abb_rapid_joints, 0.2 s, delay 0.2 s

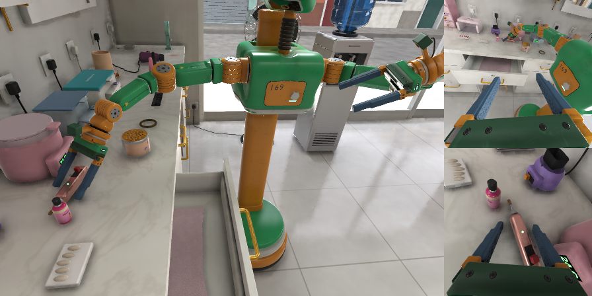R joints 86 82 -105 46 -80 32 -9, 385 -639 823, 53 -45 -72, -51 -85 15, 66. L joints 89 52 -55 81 -37 91 -36, 348 84 1060, -15 -89 -43, -97 3 26, 80. Torso joints 681. Camera 900 -309 1287, -82 11 -56, 11 99 4
T_ROB_R: MoveAbsJ [86.1,82.4,-104.7,45.7,-79.5,32.2,-8.9], vmax, fine, tool0;
T_ROB_R: g_MoveTo 65.5;
T_ROB_L: MoveAbsJ [89.1,52.4,-54.8,81.0,-37.2,91.2,-36.0], vmax, fine, tool0;
T_ROB_L: g_MoveTo 80.0;
Set_torso [681.1];

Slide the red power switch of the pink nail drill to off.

T_ROB_R: MoveAbsJ [86.3,82.6,-104.8,46.0,-80.0,32.3,-8.4], vmax, fine, tool0;
T_ROB_R: g_MoveTo 25.5;
